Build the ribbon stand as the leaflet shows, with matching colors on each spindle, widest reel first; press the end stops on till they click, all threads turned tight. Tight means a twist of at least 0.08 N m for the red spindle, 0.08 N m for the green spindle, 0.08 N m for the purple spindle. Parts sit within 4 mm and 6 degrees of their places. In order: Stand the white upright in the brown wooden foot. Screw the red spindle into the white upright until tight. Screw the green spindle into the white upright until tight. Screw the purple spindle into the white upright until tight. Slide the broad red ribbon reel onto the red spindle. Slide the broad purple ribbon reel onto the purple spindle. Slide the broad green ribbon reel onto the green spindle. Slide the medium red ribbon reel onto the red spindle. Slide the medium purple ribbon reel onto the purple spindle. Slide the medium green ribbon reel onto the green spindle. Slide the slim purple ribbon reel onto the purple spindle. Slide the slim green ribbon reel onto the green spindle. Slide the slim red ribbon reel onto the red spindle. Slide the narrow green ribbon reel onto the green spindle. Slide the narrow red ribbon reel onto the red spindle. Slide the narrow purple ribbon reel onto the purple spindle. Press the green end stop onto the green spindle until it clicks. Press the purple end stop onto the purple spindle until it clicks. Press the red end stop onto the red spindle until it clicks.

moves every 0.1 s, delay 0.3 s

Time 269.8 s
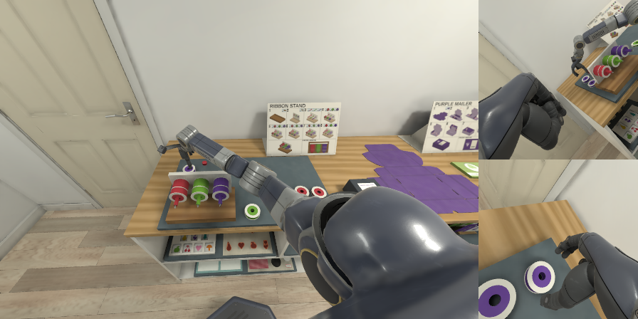C542 R433636395501600500446500584075t515502625i524592626m506592625r490540566l479539559e514593331 L372570266516591539466542416000t521456580i518453624m506456574r490460566l478461560e385595194 E467542

R502508500t500503500i500496500m500495500
Rt500503500i500496500m500495500
Rt500503500i500496500m500495500
R501500499t500503500i500495500m500495500
R501500499t500504500i500495500m500495500
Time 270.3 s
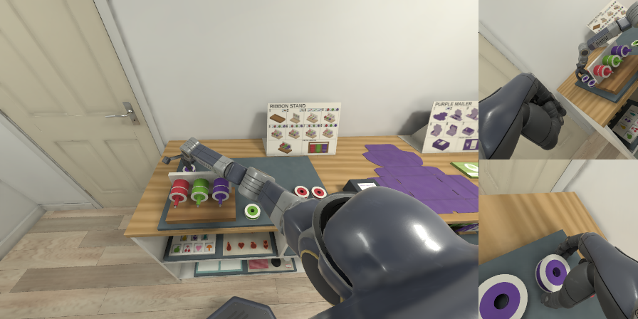C542 R433648395500600500446500584065t515506625i524586626m506585625r490540566l479539559e513597328 L372570266516591539466542416000t521456580i518453624m506456574r490460566l478461560e385596194 E467542

Rt500499500i500495500m500500499
Rt500504500i500499500m500498500
Rt501513499i500496499m500495499r500500498l500500498
R502497499t501521498i499493499m500491498r500500497
R502487499502499501500t501521498i499491499m500490498l500500497
R502475499504499501500t501521498i499488499m500488498r500500497
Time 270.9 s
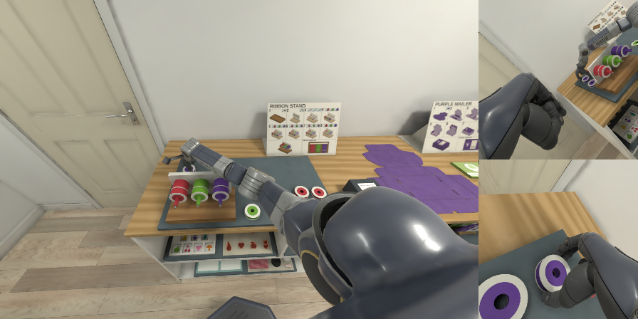C542 R433648395500600500446500584060t515506625i524581626m506581625r490540566l479539559e513597328 L372570266516591539466542416000t521456580i518453624m506456574r490460566l478461560e385596194 E467542

R502462499508499501500r500500497l501501498
R502453498513499502500t501522498r500500497l501501498
R502449497515499501500r500500497l500501498
R502449497514500500500e508492507
R501448497514501500500t501522497r500501497l500500498e504488508
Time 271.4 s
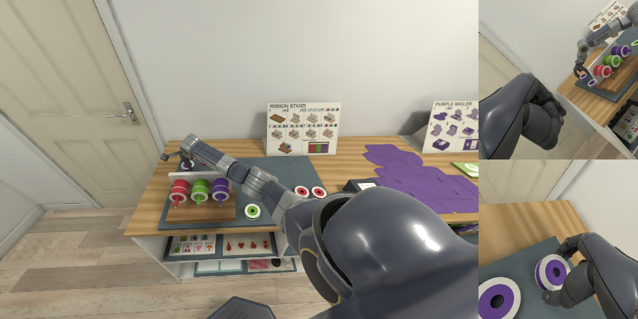C542 R433635395498599510445491583056t515509624i524580625m506579625r490540561l479540555e518598330 L372570266516591539466542416000t521456580i518453624m506456574r490460566l478461560e385596194 E467542

R501449497514501499500e500487507
R501451498512501499500l500501498e498485507
R501455498510501500500r499501499e497485506
R501466498507500501500e498488505
R501477499504500501500
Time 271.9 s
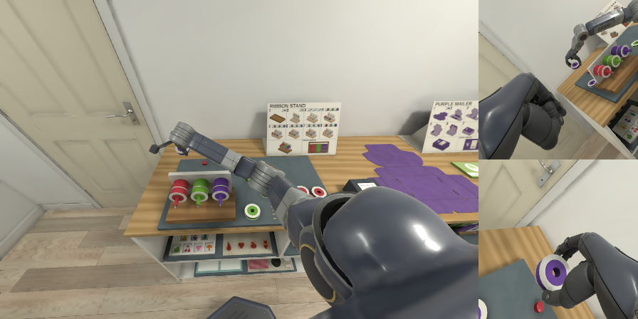C542 R433610394498594534446470578056t515509624i524580625m506579625r491541557l479541553e521594333 L372570266516591539466542416000t521456580i518453624m506456574r490460566l478461560e385595194 E467542

R502488500502500500500m500489497r500502499
hold
hold
hold
B492499500
